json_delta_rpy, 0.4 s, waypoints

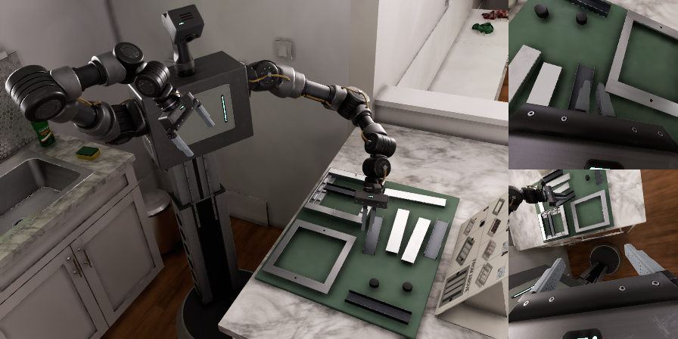R 311 -83 513, 22 38 -90, 53 -82 -22, 110. L 517 373 70, 42 -52 -74, -77 -63 0, 12. Base. Camera 1365 -427 1184, -73 35 -59, 49 87 -10

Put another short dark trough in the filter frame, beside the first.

{"right": {"position": {"x": 0.8, "y": -0.2, "z": -0.2}}, "left": {"position": {"x": 12.6, "y": -14.1, "z": -35.4}, "rotation": {"roll": 0.1, "pitch": 0.0, "yaw": -0.3}}}
